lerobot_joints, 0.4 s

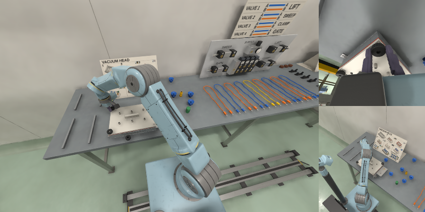R joints -27 46 22 78 -37 69 -26, 526 390 79, 0 1 -100, 86 -51 0, 28. Torso joints 499. Base. Camera 17 168 624, 65 -14 -75, -21 -98 0
{"j1.pos": -27.4, "j2.pos": 46.4, "j3.pos": 22.2, "j4.pos": 77.7, "j5.pos": -37.5, "j6.pos": 69.5, "j7.pos": -26.1, "grip.pos": 40, "t1.pos": 498.9, "forward.pos": 0.0, "left.pos": 0.0, "turn_left.pos": 0.0}

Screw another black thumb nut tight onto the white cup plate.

{"j1.pos": -34.0, "j2.pos": 46.8, "j3.pos": 10.7, "j4.pos": 74.2, "j5.pos": -27.8, "j6.pos": 70.0, "j7.pos": 16.2, "grip.pos": 26, "t1.pos": 498.9, "forward.pos": 0.0, "left.pos": 0.1, "turn_left.pos": 0.0}
